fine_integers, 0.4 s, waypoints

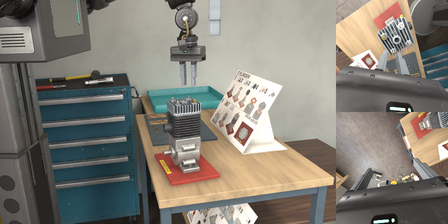R 585 -294 497, 0 0 -100, 0 100 0, 110. L 509 59 312, 1 0 -100, -93 36 -1, 23. Base. Camera 567 -980 518, -12 95 -29, 99 12 -4
58473,-29384,49747,-4,-31413,-17,11000,50887,5873,31189,-17754,25824,-57,2350,0,0,0

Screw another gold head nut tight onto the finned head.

58509,-29366,49736,-6,-31419,-7,11000,46367,14536,29368,-23258,21015,-39,2350,18,1,-1
